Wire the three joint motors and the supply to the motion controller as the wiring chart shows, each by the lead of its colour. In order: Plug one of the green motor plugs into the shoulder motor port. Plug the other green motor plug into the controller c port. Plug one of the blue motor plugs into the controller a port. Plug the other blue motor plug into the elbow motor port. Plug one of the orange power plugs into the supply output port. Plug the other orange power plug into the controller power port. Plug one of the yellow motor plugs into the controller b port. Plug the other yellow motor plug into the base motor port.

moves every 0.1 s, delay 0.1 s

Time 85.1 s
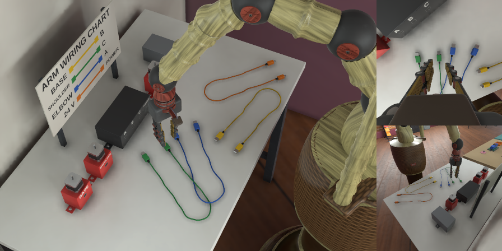C552 R479859514500600499586500551035e536703496

R501531499
R502524500
R502516499
R502506500
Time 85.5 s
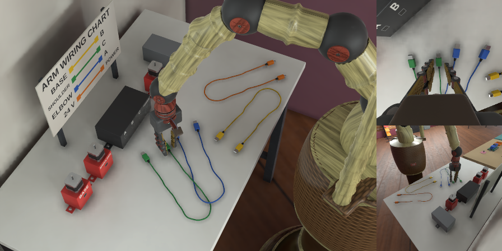C552 R479870514501600499586500551030e532710497

hold
hold
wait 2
R501499500500500501470
hold
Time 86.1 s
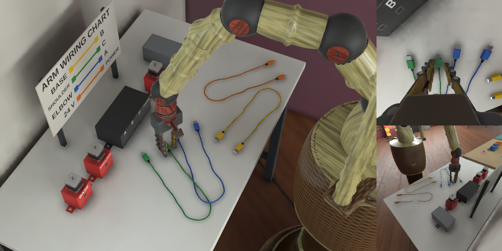C552 R479870514500600499586500551030e532711497

hold
hold
hold
hold
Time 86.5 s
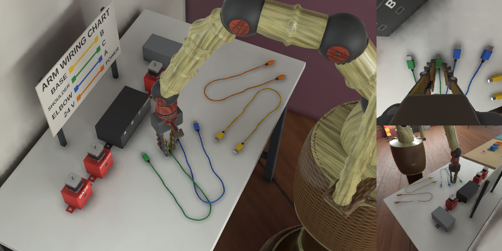C552 R479871514499600499586501551017e532711497

hold
hold
hold
hold
